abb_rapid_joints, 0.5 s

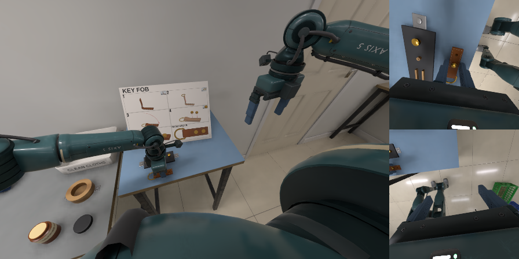R joints -10 102 30 123 -69 100 -141, 320 -358 288, 0 0 -100, 0 -100 0, 110. L joints 85 8 -109 87 -94 70 -17, 422 -21 21, 0 0 -100, -99 14 0, 26. Torso joints 441. Base. Camera 106 -33 525, 68 -29 -68, -39 -92 0
T_ROB_R: MoveAbsJ [-10.0,102.4,30.4,123.0,-68.6,99.8,-140.8], vmax, fine, tool0;
T_ROB_R: g_MoveTo 110.0;
T_ROB_L: MoveAbsJ [84.9,8.2,-108.9,87.4,-94.5,70.0,-17.1], vmax, fine, tool0;
T_ROB_L: g_MoveTo 25.9;
Set_torso [440.9];
Set_base [0.0,0.0,0.0];

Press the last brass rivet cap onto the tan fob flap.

T_ROB_R: MoveAbsJ [-10.0,102.3,30.4,123.0,-68.7,99.7,-140.8], vmax, fine, tool0;
T_ROB_L: MoveAbsJ [86.3,6.7,-107.0,84.2,-92.0,72.1,-19.7], vmax, fine, tool0;
T_ROB_L: g_MoveTo 26.5;
